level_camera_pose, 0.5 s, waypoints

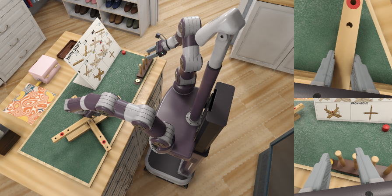R -23 998 926, -82 57 3, 4 1 100, 46. L -340 1101 565, 36 89 28, 61 1 -80, 31. Base. Camera 1214, -3 86 51, 100 3 0
R494750482418557503504501600046 L415775391536589528561501420031 B500500500

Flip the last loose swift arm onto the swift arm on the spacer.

L415778391536589528561501420000
